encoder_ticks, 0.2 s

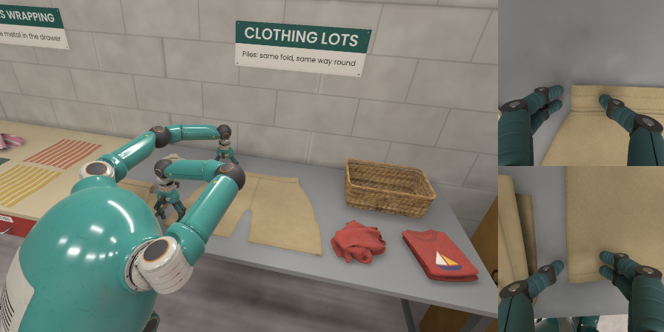R joints 134 12 -87 98 -80 76 -12, 303 164 18, 0 0 -100, 57 -82 1, 50, tips 0 -33 145, 12 34 147, -12 34 147. L joints 115 55 -88 51 -88 77 -33, 714 319 19, 17 13 -98, 57 -82 -1, 50, tips 0 34 145, 12 -32 146, -12 -35 147. Torso joints 356. Base. Camera -94 -695 828, 59 62 -52, 74 -67 4
3568,2187,1063,3167,1137,2913,1913,50,0,-33,145,12,34,147,-12,34,147,3356,2674,1043,2629,1048,2920,1669,50,0,34,145,12,-32,146,-12,-35,147,356,0,0,2048

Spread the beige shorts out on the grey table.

3564,2188,1062,3167,1135,2908,1912,41,0,-28,145,12,29,147,-12,29,147,3352,2674,1043,2629,1048,2914,1669,32,0,29,145,12,-27,146,-12,-30,146,356,0,0,2048
